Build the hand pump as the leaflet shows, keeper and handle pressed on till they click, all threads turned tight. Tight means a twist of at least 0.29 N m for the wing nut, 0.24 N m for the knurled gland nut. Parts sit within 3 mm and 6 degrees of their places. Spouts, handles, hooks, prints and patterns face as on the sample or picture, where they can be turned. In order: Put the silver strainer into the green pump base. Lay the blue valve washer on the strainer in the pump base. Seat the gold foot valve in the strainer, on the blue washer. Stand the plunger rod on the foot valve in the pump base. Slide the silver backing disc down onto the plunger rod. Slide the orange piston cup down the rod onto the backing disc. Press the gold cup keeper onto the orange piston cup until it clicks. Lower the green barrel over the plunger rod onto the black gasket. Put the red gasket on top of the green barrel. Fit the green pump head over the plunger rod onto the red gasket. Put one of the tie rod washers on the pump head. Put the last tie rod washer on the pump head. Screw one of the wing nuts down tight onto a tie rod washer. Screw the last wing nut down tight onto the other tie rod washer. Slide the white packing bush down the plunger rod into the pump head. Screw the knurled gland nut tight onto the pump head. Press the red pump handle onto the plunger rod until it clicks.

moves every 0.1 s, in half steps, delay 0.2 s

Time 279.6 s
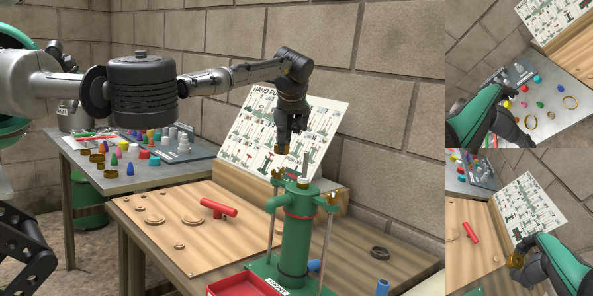C516 R539553464503600502525497597027t515525624i524568626m506567625r490542556l478542551e473517385 L390563575500600500419500441096t515512623i521394624m504394625r488393622l472396602e299558547

R508436419500498500500
R511446414
R514458411
R519484419
R520514433
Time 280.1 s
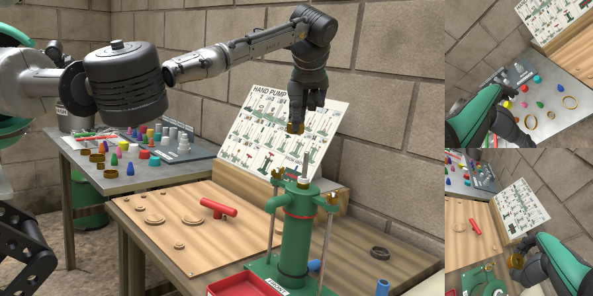C516 R541536442503600502524497597027t515525624i524568626m506567625r490543556l478542551e469513377 L390563575500600500419500441096t515512623i521394624m504394625r488393622l472396602e299558547

R514530460
R505530484
R500518496
hold
hold
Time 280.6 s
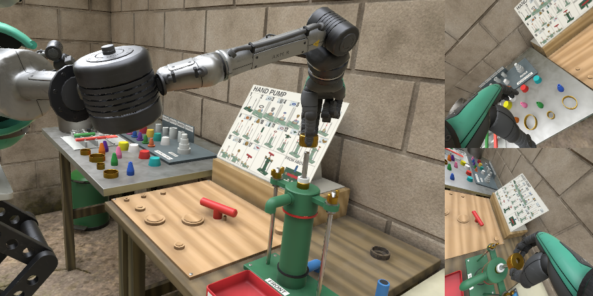C516 R545541430502600502524498597027t515525624i524568626m506567625r490543556l478542551e468515373 L390563575500600500419500441096t515512623i521394624m504394625r488393622l472396602e299558547

R501506503501500505500
R502512501502500508500
R502516501e502498504
R500516500e499498497
R498516499e499500495
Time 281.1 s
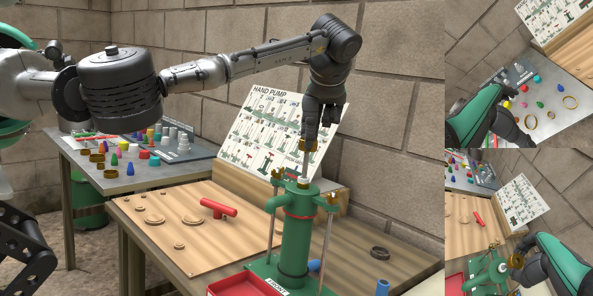C516 R545543430499600503524498597027t515525624i524568626m506567625r490543556l478542551e468515374 L390563575500600500419500441096t515512623i521394624m504394625r488393622l472396602e299558547

R498522499
R500534500
R500548500
R498552499
R500546500
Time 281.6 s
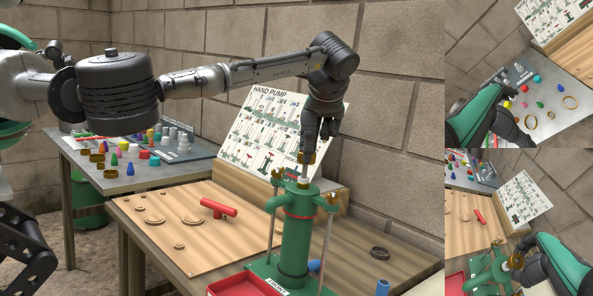C516 R545550430499600503524498597027t515525624i524568626m506567625r490543556l478542551e468516373 L390563575500600500419500441096t515512623i521394624m504394625r488393622l472396602e299558547

R500534500
R500522500500502500500
R498510499500514500500
R500504500500528500500
R500504500500534500500
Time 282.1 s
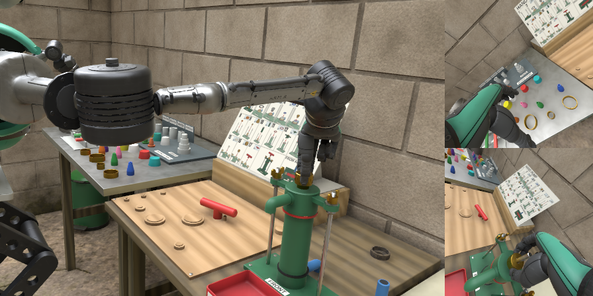C516 R545560430499600503526498597027t515525624i524567626m506567625r490543556l478542551e467519372 L390563575500600500419500441096t515512623i521394624m504394625r488393622l472396602e299558547

R500504500499536502500
R500504500499536502500
R500504500500534500500
R500502500500534500500
R500502500499532502500
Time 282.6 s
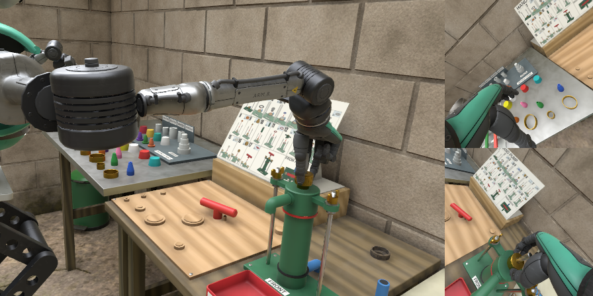C516 R545560430500600503554498584027t514525624i524567626m506567625r490543556l478542551e463519366 L390563575500600500419500441096t515512623i521394624m504394625r488393622l472396602e299558547

R500504500500522500500
R500502500500508500500
hold
Rt504517496i498490497
Rt503513497i499493498m500495498
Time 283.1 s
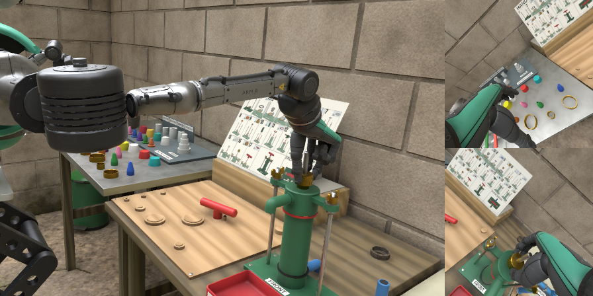C516 R545560430500600503569497572027t514525624i524567626m506567625r490543556l478542551e460519363 L390563575500600500419500441096t515512623i521394624m504394625r488393622l472396602e299558547

Rt501505499i500498499m500498499
R499500502t499499500i500501500m500501500
R501500503t499499500i500501500m500502500
R504500505t500498500i500502500m500502500
R506500506498500499500t500498500i500503500m500503500
R505500507t500496500i500507500m500505500r500499501l500499501
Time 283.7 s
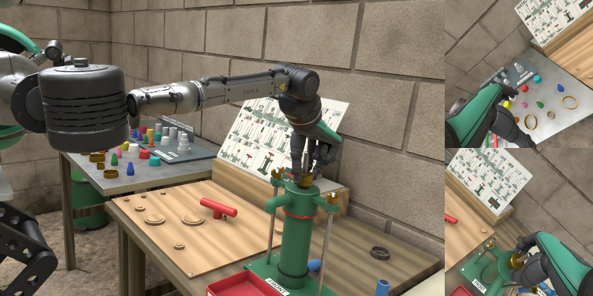C516 R545560430500600503569498572031t514523624i524569625m506568625r490543556l478542551e461519363 L390563575500600500419500441096t515512623i521394624m504394625r488393622l472396602e299558547

R507500508498500499500t501490499i499511500m500510500r500499502l500500503
R508500507t501485499i499514500m500514500r500498506l500499504
R506500506498500499500t502480499i500516500m500517501r500499504l501497504
R504498505t501483500i500516500m500517500l501498504
R503498506498500499500t500492500r500500502l501499504
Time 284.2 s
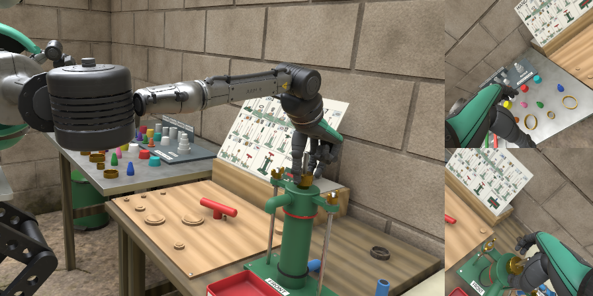C516 R547560432500600502569498572054t515511624i524581626m506580625r490541559l478541554e462519365 L390563575500600500419500441096t515512623i521394624m504394625r488393622l472396602e299558547

R505500507
R506500506t500502501r500500502
R507500504497500501500r500500502l500500501
R506500506t500501500r500500502
R503500506498500499500r500500502
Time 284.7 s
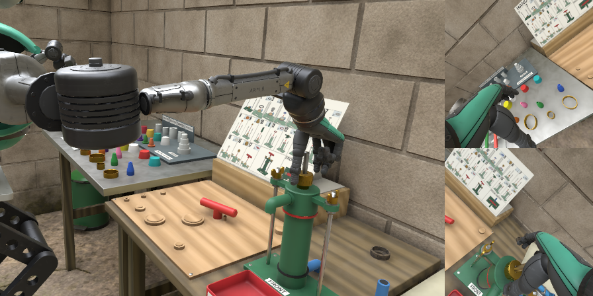C516 R548560433501600501569499572085t515496624i524597626m506596625r490541563l479539559e464519367 L390563575500600500419500441096t515512623i521394624m504394625r488393622l472396602e299558547

R504500505
R506498506498500499500r500499501
R506498506
R504500509
R498500520e505492507
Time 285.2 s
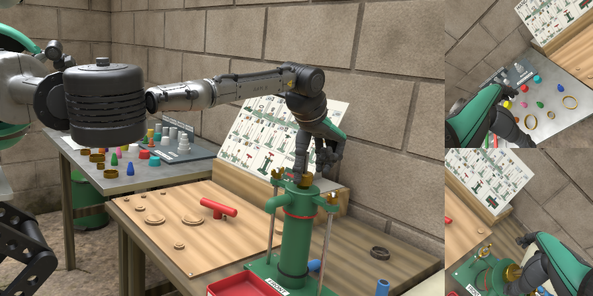C516 R550560435501600499569500572085t515496624i524597626m506596625r490541566l479539560e465519369 L390563575500600500419500441096t515512623i521394624m504394625r488393622l472396602e299558547

R494498531
R498498538500500500500t501506502
R510500538t501508502
R524500530t499510502
R533500519t497510502
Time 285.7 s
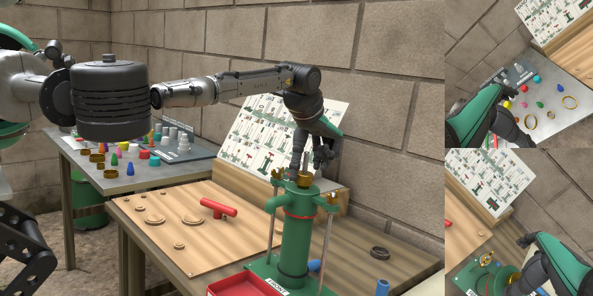C516 R549560440501600499569500572091t516491623i524597626m506596625r490540566l479539560e467518372 L390563575500600500419500441096t515512623i521394624m504394625r488393622l472396602e299558547

R536502502t496507501
R533502487t496503500
R525500477t499497499
R514498471t500496499
R501498466t501496499
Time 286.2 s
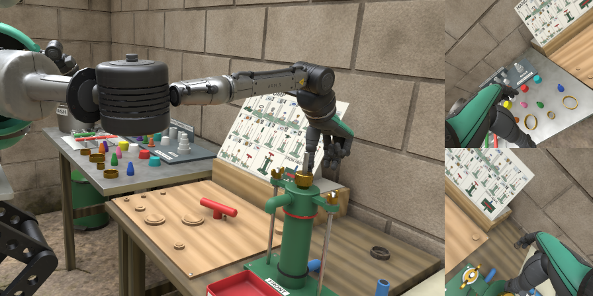C516 R557561443501600498569501572080t514502625i524597626m506596625r490540566l479539560e471518380 L390563575500600500419500441096t515512623i521394624m504394625r488393622l472396602e299558547

R491500464t500495499
R476500470t501492499
R465500480t502491499
R461500496t504491499
R462500513t505494499
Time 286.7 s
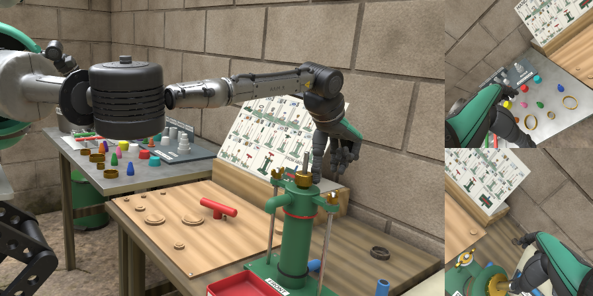C516 R557560435501600498569500572080t512502625i524597626m506596625r490540566l479539560e469518375 L390563575500600500419499441096t515512623i521394624m504394625r488393622l472396602e299558547

R471498527t506498500
R482500536
R497500537t503503501
R509500536t501505501
R522500526t500506501
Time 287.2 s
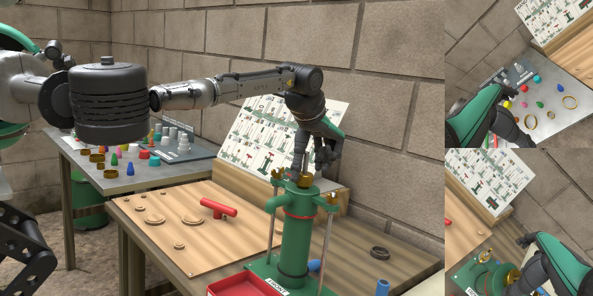C516 R549560438501600498569500572091t516490623i524597626m506596625r490540566l479539560e466519371 L389563575500600500419500441096t515512623i521394624m504394625r488393622l472396602e299558547

R529500517t498507501e519492534
R533500503t497506501
R534500490t495504501
R527502474t495502500
R516500468t496499500
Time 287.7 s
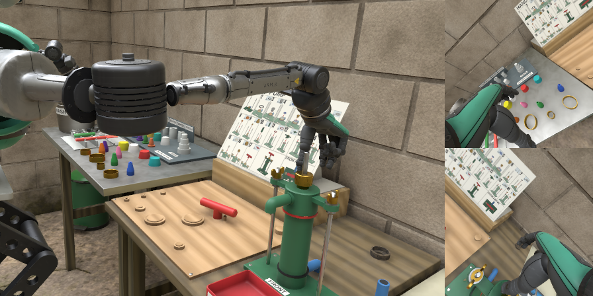C516 R555560445501600498569501572084t520498624i524597626m506596625r490540566l479539560e470518379 L390563575500600500419500441096t515512623i521394624m504394625r488393622l472396602e299558547

R502498464
R489500463t498495499
R477500473t500494499
R466500483t501492499
R463500497t503492499
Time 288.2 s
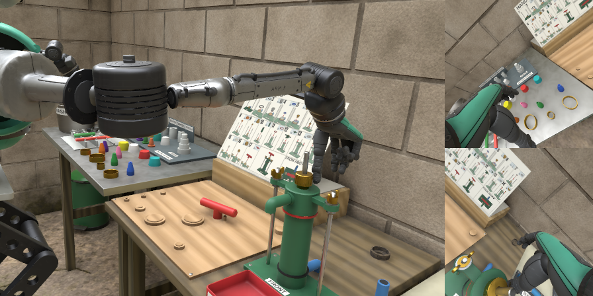C516 R558561437501600498569500572079t513502625i524597626m506596625r490540566l479539560e470518377 L390563575500600500419499441096t515512623i521394624m504394625r488393622l472396602e299558547

R463500511t506494499
R471500527t507497500
R481500537t506500500
R496500539t504503501
R511500537t502505501
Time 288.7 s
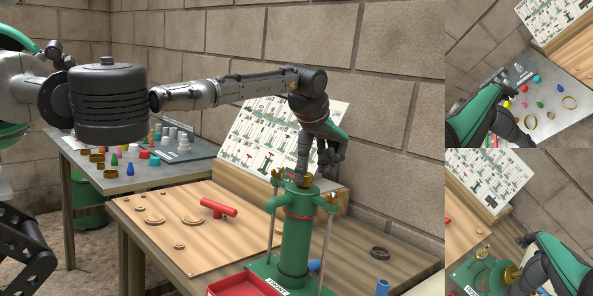C516 R550561436501600499569500573090t514491623i524597626m506596625r490540566l479539560e466519370 L390563575500600500419500441096t515512623i521394624m504394625r488393622l472396602e299558547

R523500527t500506501
R529500517t498506501
R533500503t497505501
R534500490t496503501
R528500475t494502500
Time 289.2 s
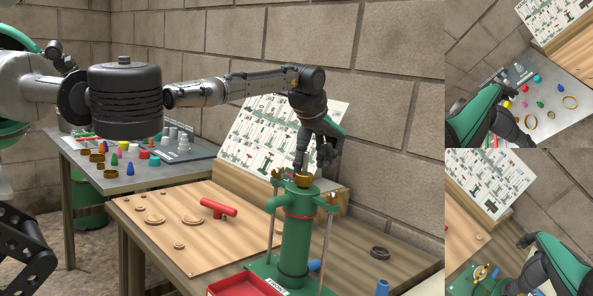C516 R553561444501600498569501572085t520496624i524597626m506596625r490540566l479539560e470519377 L390563575500600500419500441096t515512623i521394624m504394625r488393622l472396602e299558547

R517500466t494500500
R502500464t497498499e490494481
R489500463t497494499
R476500470t498493499
R467500481t501491499
